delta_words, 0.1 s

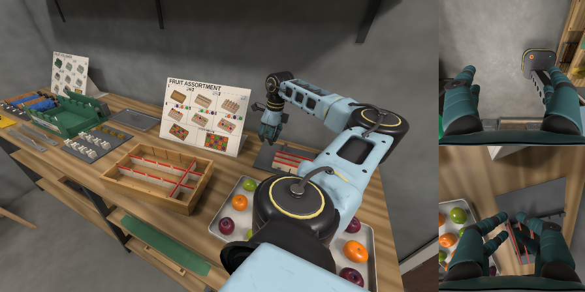R 194 426 593, 1 100 0, 63 0 78, 12, tips 19 -14 131, 19 14 131, -19 14 131, -19 -14 131. L -417 260 -302, 0 100 0, 46 0 89, 112, tips 19 66 131, 19 -66 131, -19 -66 131, -19 66 131. Base. Head -62 38. Camera 558, 0 61 79, 100 0 0

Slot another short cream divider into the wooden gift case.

R right 65 down 4 near 1 ccw 11 tipleft 1 close 1t500500500i500499500m500500500r500500500 L right 0 tipaway 0 E501500
